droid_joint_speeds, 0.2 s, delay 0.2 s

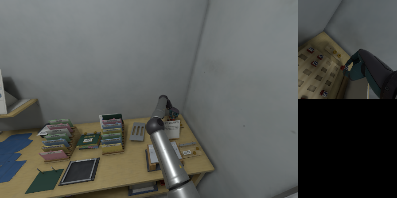R joints -15 76 -60 39 20 78 70, 710 -137 128, -17 -1 -98, 8 -100 0, 2, tips 15 34 124, 16 58 125, 7 45 63, -10 41 57, -21 41 52. Torso joints 658. Base. Camera 33 147 785, 84 -6 -54, -7 -100 0

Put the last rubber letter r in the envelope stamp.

[-0.60, -0.48, -0.15, 0.90, -0.18, -0.15, -0.08, 1.00, 0.000, 0.000, 0.000, 0.000, 0.000, 0.000, 0.000, 0.000, 0.000, 0.000, 0.000, 0.000, 0.000, 0.000, 0.000, 0.000, 0.000, 0.000, 0.00]
